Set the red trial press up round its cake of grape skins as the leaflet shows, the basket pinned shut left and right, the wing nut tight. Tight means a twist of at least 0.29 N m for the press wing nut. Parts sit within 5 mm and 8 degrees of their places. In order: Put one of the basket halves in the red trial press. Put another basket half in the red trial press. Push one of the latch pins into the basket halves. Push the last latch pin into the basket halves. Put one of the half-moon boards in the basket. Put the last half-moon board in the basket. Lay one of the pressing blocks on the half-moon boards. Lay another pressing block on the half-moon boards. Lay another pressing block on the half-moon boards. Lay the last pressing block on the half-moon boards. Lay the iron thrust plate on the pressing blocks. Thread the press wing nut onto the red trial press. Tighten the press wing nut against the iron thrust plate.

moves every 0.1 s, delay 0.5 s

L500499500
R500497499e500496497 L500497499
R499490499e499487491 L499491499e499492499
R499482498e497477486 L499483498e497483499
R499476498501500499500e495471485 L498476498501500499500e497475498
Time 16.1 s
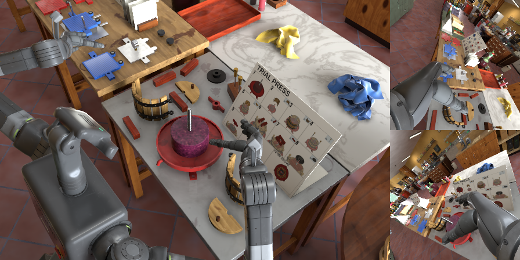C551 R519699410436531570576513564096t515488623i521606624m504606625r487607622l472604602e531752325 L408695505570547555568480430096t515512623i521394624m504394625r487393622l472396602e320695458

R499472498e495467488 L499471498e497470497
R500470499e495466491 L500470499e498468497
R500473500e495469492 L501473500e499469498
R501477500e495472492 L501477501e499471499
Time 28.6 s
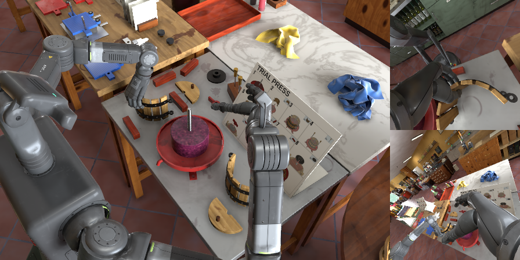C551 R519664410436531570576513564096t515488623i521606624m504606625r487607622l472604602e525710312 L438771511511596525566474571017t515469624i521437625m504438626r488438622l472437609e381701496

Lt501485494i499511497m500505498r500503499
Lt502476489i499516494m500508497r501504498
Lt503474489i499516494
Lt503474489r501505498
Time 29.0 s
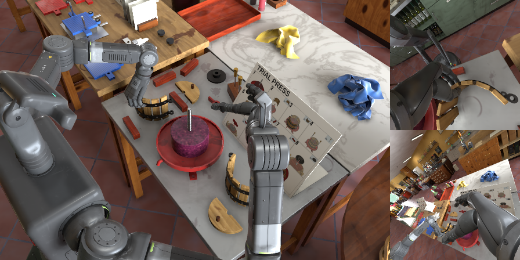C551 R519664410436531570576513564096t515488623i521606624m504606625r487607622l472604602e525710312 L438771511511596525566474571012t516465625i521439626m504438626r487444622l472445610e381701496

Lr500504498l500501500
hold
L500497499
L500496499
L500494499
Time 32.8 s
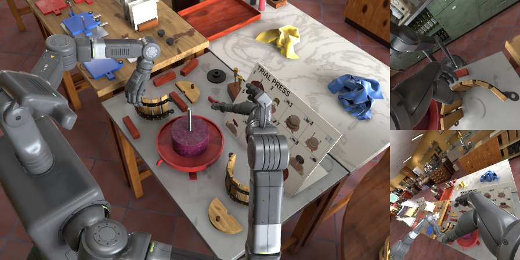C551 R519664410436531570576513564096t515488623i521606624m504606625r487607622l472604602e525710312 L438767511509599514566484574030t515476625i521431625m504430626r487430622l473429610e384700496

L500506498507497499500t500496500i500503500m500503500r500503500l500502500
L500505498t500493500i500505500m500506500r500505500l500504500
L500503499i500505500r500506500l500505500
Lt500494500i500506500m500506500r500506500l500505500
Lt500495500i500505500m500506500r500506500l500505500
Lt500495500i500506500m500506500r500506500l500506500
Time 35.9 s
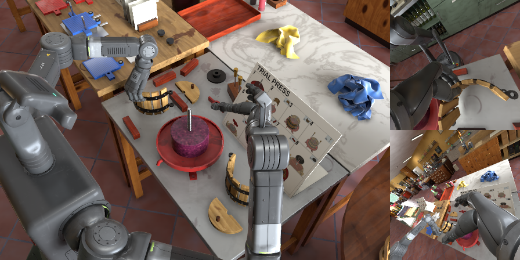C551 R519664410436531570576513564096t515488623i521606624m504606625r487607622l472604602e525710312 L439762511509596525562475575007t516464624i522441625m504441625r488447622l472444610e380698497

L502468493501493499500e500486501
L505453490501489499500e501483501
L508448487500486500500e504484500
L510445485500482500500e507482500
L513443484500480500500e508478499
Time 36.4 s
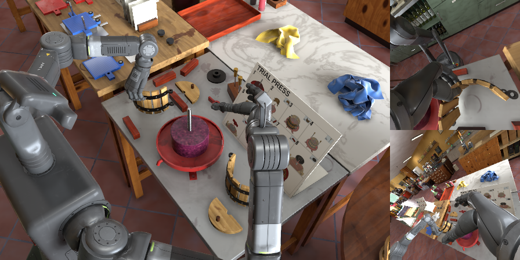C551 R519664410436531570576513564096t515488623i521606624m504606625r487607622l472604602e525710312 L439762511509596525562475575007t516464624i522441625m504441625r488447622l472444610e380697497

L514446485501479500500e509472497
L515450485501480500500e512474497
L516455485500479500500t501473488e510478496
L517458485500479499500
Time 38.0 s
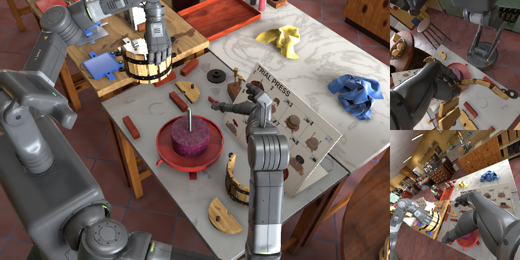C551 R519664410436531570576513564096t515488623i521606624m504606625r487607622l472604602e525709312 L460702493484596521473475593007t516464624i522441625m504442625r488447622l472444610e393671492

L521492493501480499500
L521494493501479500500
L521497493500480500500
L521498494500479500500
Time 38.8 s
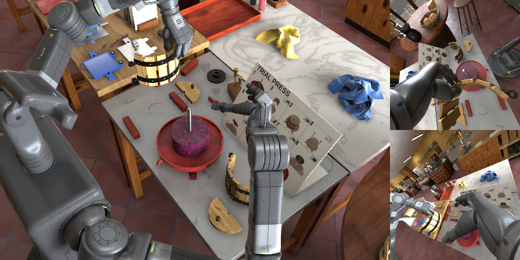C551 R519664410436531570576513564096t515488623i521606624m504606625r487607622l472604602e525709312 L477693486475596510428475564007t516464624i522441625m504441625r488447622l472444610e402665488

L521510498500480499500e509498496
L521513498500480500500e510498495
L520515498500479500500t500473488m501507497e511499495
L519518499500479500500e511503496
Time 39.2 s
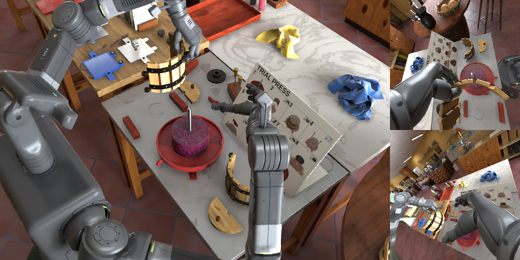C551 R519664410436531570576513564096t515488623i521606624m504606625r487607622l472604602e525709312 L485694484473596502413475542007t516464624i522441625m504441625r488447621l472444610e405664486

L519521500501479500500e512504496
L520524500500479500500e513504495
L519528502500479500500
L519531503500479500500
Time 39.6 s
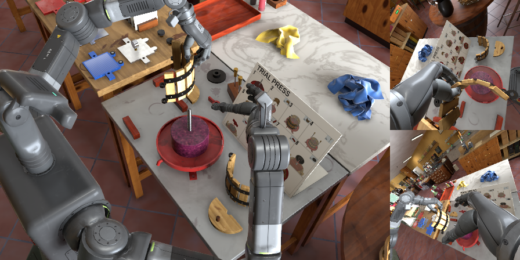C551 R519664410436531570576513564096t515488623i521606624m504606625r487607622l472604602e525709312 L494699483474597494404476516007t516464624i522441625m504442625r488447621l472444610e408664485

L517535504500480500500
L517540504500480499500
L514546505500482499500e515517497
L510551505500485500500e514519497
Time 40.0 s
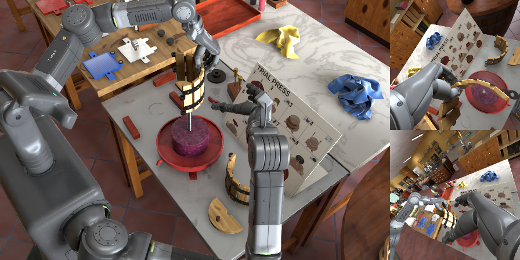C551 R519664410436531570576513564096t515488623i521606624m504606625r487607622l472604602e525709312 L502708483477596487404475488007t516464624i522441625m505441625r488447621l472444610e413665484

L505552504500491500500e511521499
L501548502e507522501
L499540500e505519501
L498531500
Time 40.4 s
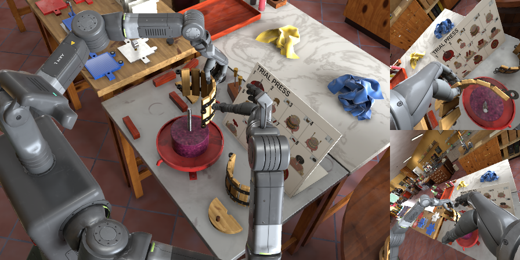C551 R519664410436531570576513564096t515488623i521606624m504606625r487607622l472604602e525709312 L510722484481596481411476463007t515464624i522441625m505441625r488447622l472444610e418670482

L498516500
hold
hold
hold
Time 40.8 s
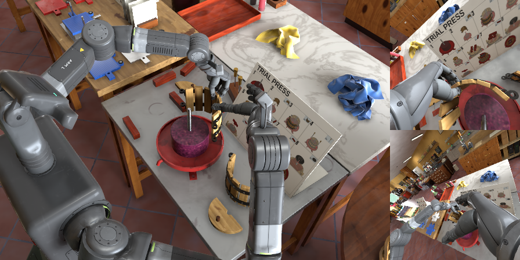C551 R519664410436531570576513564096t515488623i521606624m504606625r487607622l472604602e525709312 L514742485485597479417476450008t516464624i522441625m505441625r488447622l472444610e422677482

hold
hold
hold
hold
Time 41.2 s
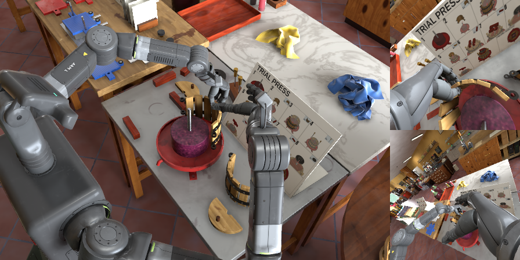C551 R519664410436531570576513564096t515488623i521606624m504606625r487607622l472604602e525709312 L514752485485597479417476450007t515464624i522441625m505441625r488447622l472444610e423682482

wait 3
L494502498499500501500
L491506496499500502500
L488510494
L489510492
L490510493
L491509494
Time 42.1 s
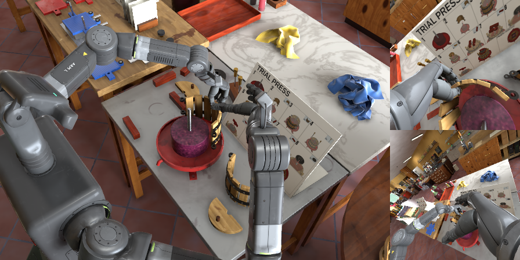C551 R519664410436531570576513564096t515488623i521606624m504606625r487607622l472604602e525709312 L514751485485597479417476450007t515464624i522441625m505441625r488447622l472444610e423682482

L493507496
L495504497
L497501499
hold
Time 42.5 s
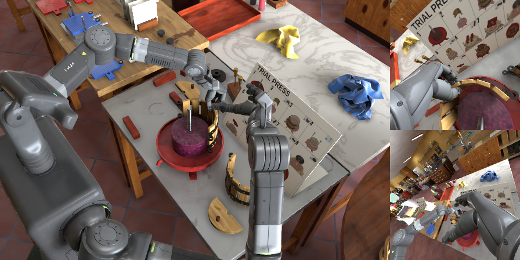C551 R519664410436531570576513564096t515488623i521606624m504606625r487607622l472604602e525709312 L510755483483596479417475450008t515464624i522441625m505441625r488447622l472444610e421682484

hold
hold
hold
hold
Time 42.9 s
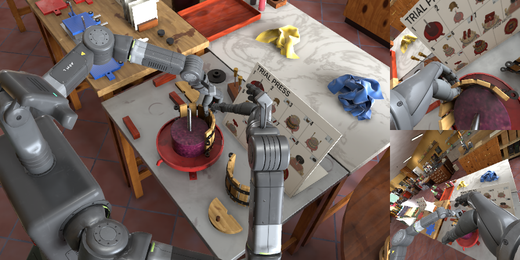C551 R519664410436531570576513564096t515488623i521606624m504606625r487607622l472604602e525709312 L508759481483596479417475450007t515464624i522441625m505441625r488447622l472444610e419683485

L498498499
L496498497
L494498496
L494498497
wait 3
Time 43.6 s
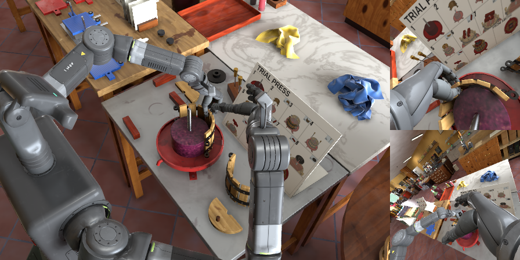C551 R519664410436531570576513564096t515488623i521606624m504606625r487607622l472604602e525709312 L508759481483596478417474450007t516464624i522441625m505441625r488447621l472444610e419683485

hold
hold
R496498500501498507500t500502501i500498501m500497500r500497500l500498501 L499499499500500500500t500480492i499511496m500505498
R494498501501496515500t500508501i500492501m500492500r500492500l500494503 Lt500493498i500504499m500502500r500501500
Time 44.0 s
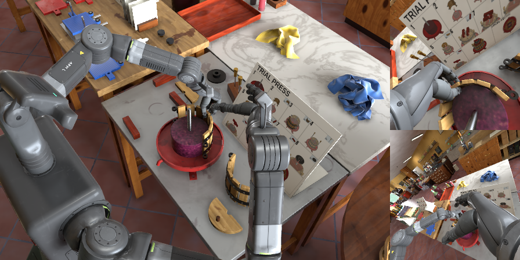C551 R519664410436531570576513564096t515488623i521606624m504606625r487607622l472604602e525709312 L506759480483596479417475450007t516464624i522441625m505441625r488447621l472444610e418683485

R493498501501495520500t500511501i500489501m500488500r500488500l500492504 Lt500501500i500499500m500499500r500499500l500499500
R493498501501494520500t500512500i500488500m500488500r500488500 L499499500500500500500t500501500i500499500m500499500r500498500l500498500
R494499501501494520500t500512500i500489500m500488500r500488500l501495502 Lt500501500i500498500m500498500r500498500l500497500
R494500501501495520500t500513500i500489500m500488500r500488500l501493503 L498496500t500501500i500498500m500497500r500497500l500497500
R494501501500495520500t500514500i500488500m500488500r500488500l500488503 L498484500t500505500i500495500m500495500r500494500l500494500e498489499
R494501501500495520500t500512500i500489500m500488500r500488500l500485502 L497471501500500499500i500497500m500497500r500492500l500491500
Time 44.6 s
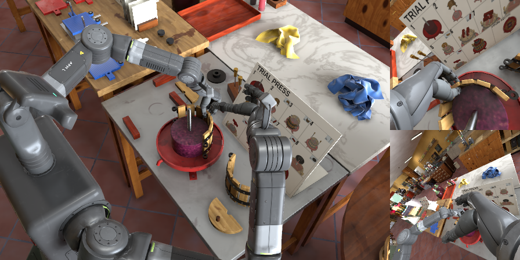C551 R518664410432524569573519566096t515491624i521602625m504603625r488603622l472602604e525711312 L506759480483596479417475450008t516464624i522440625m504441626r488447622l472444610e418683485

R494502501500495520500t500510500i500488500m500488500r500488500l500488500 L489460505498500497500t500503500i500499500r500493500l500493500
R495502500501496520500t500509500i500495500m500495500r500495500l500491499 L477459511495501494500
R495503501501496520500t500502500i500494500m500495500r500495500l500497500 L463462520492502491500i499501500
R495503501500496520500t500502500m500497500l500496500 L453470525490503489500e433502522
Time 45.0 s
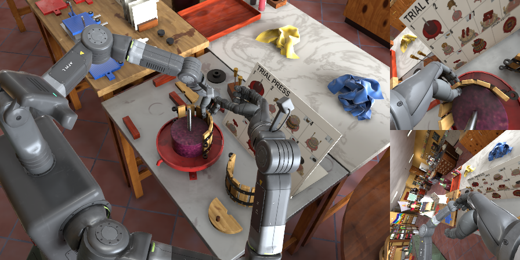C551 R516663410423503564560537571064t515507624i521586626m504587625r488586622l473593608e524715314 L506759480483596479417475450013t516467625i522438626m504439626r488444622l472441610e418683485

R495504502500495520500t500501500m500498500l500497500 L447476529489502488500e429506518
R496504501500495520500t501510498i500495499m500497499 L446479529490502488500
R497505500500496520500t500501500i500499500m500499500 L447481528490502489500
R498505499500496520500t500499500i500501500 L448481528490503490500
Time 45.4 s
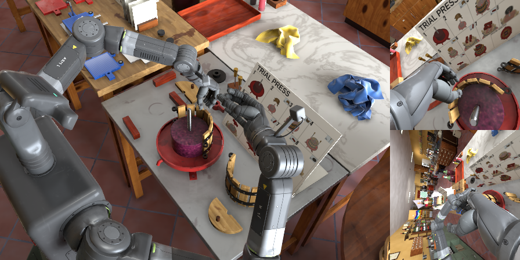C551 R514663410421481559543551575036t515521624i521572626m504573625r488573622l473576609e523720315 L503746482487596476416477451020t515471625i522435625m504436626r488436622l472433610e411677488

R499507499500496520500 L448483528489503490500
R499507499500496520500 L447483528489502489500
R499507499500496520500 L447484528489502489500e454513491
R499507499500497520500 L449484527489503490500
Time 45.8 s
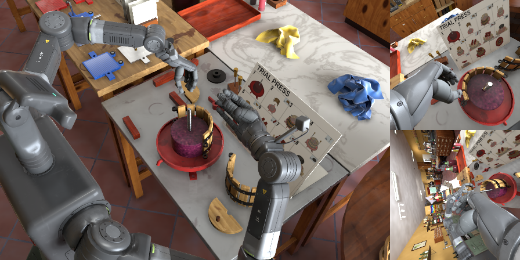C551 R513665411426460554523560577029t515525624i521568625m504570625r488570622l472572609e520726315 L484736492501593464411484456020t515471625i521436625m504436626r488436622l472433610e384678495

R500508499500497521500 L455486525489503490500
R501508499500497521500 L463489520490502491500
R501508499500496521500 L478493511494501494500
R502509499499497520500 L491496503
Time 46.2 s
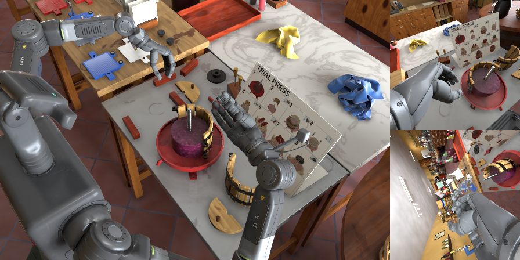C551 R513666411437441550502563577030t515524624i521569625m504569625r488570622l472572609e517733315 L465729503513586451408492461020t515471625i521436625m504436626r488436622l472433610e361686495

R502509499499497520500 L499498498500501500500
R503509498500497520500 L501499498
R502510499500497520500
R502510499500497520500
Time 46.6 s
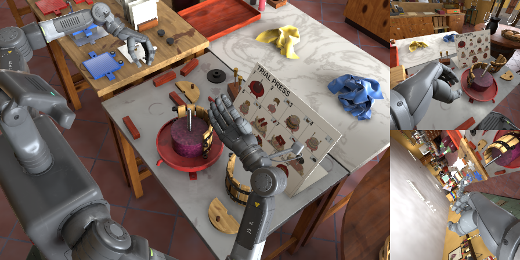C551 R514669411454425548481561577030t515524624i521569625m504569625r488570622l472572609e512740314 L447723513523576439407499464020t515471625i521436625m504436626r488436622l472433610e349690492

R502510499500497521500
R503510499500497521500
R503511499500498520500
R503511499500498520500
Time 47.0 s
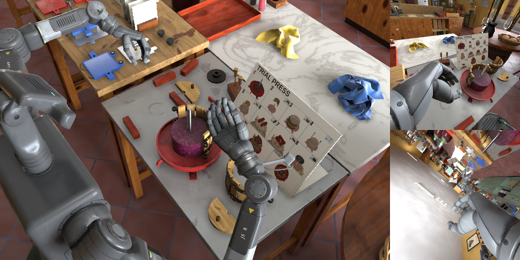C551 R515672411474416547462554575030t515524624i521569625m504569625r488570622l472572609e507745313 L445723514524574438406501465020t515471625i521436625m504436626r488436622l472433610e348690491

R504511499500498520500
R504511500499497521500
R504512500499497521500
R504512499500498521500
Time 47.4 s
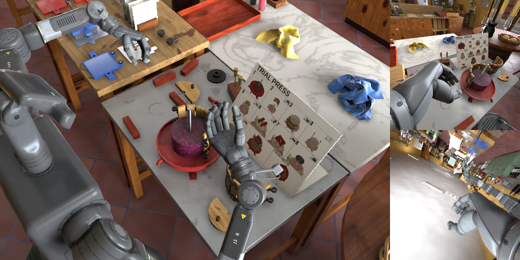C551 R517676411497412547446541573030t515524624i521569625m504569625r488570622l472572609e502751312 L445723514524574438406501465020t515471625i521436625m504436626r488436622l472433610e348690491

R505512499500498520500
R505513499500498520500
R505513499500498521500
R504512499500499520500
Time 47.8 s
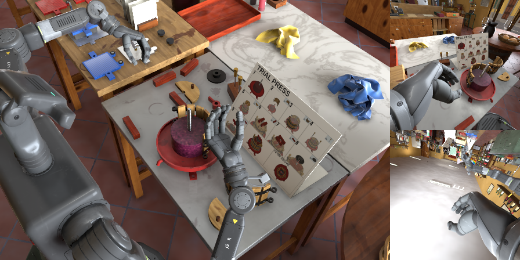C551 R519681411519414547434525571030t515524624i521569625m504569625r488570622l472572609e496755310 L445723514524574438406501465020t515471625i521436625m504436626r488436622l472433610e348690491

R503508499500499513500
hold
R501500499500500501500
R501499499
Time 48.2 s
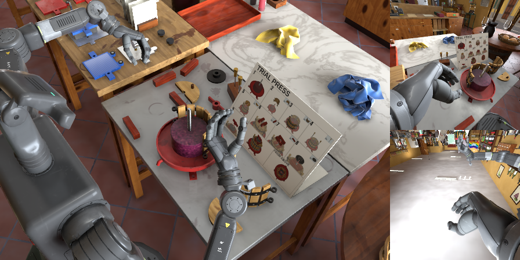C551 R522686412541423549428506569030t515524624i521569625m504569625r488570622l472572609e491759308 L445723514524574438406501465020t515471625i521436625m504436626r488436622l472433610e348690491

hold
hold
hold
R501499498 L502499498
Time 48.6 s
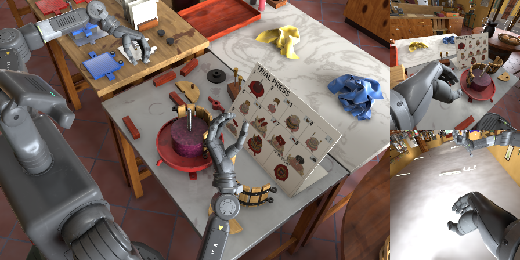C551 R523690412554432550427492568030t515524624i521569625m504569625r488570622l472572609e488760307 L445723514524574438406501465020t515471625i521436625m504436626r488436622l472433610e348690491

R501499497 L502500498
hold
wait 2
R502504499500500508500
R504509500499499516500
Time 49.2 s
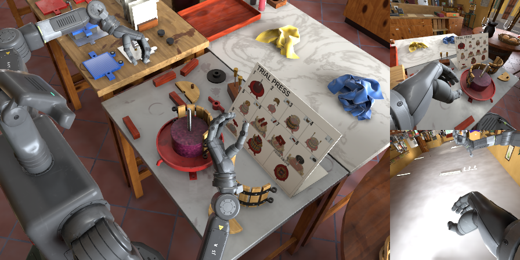C551 R523690412554432549427492568030t515524624i521569625m504569625r488570622l472572609e488760307 L445723514524574438406501465020t515471625i521436625m504436626r488436622l472433610e348690491

R505513500499499520500
R505514499500499521500
R505515499500499521500
R505514499500499521500
R506514500499499521500
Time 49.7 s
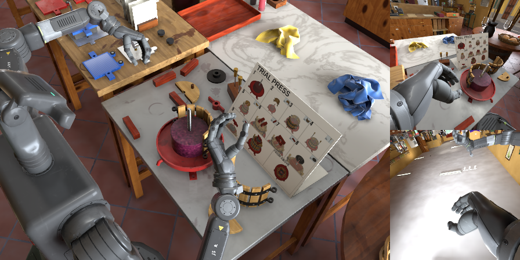C551 R524691411556433549428490568030t515524624i521569625m504569625r488570622l472572609e488760307 L445723513524574438406501465020t515471625i521436625m504436626r488436622l472433610e348690491

R505514500499499521500
R505514500499499521500
R505514499500499520500
R505514499500499520500
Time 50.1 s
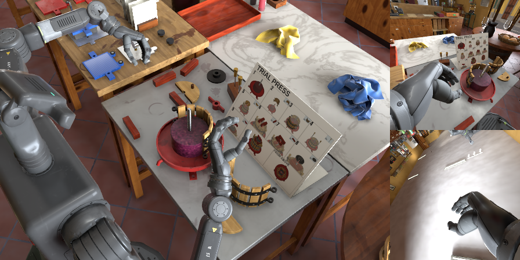C551 R526697412571451551432471567030t515524624i521569625m504569625r488570622l472572609e485762305 L445723513524574438406501465020t515471625i521436625m504436626r488436622l472433610e348690491

R505515500499500521500
R504515500499500521500
R504514500499500521500
R504514499499499521500
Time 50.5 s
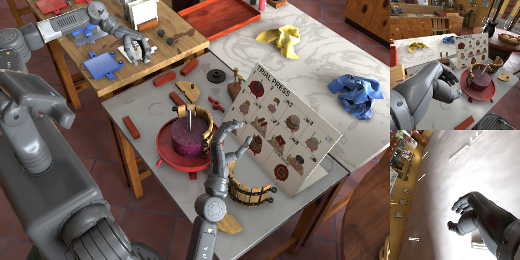C551 R528703412581474552442453567030t515524624i521569625m504569625r488570622l472572609e484762304 L445723513524575438406501465020t515471625i521436625m504436626r488436622l472433610e348690491

R504514499499499521500
R504514499499500520500
R503514500499500520500
R503514500498500520500
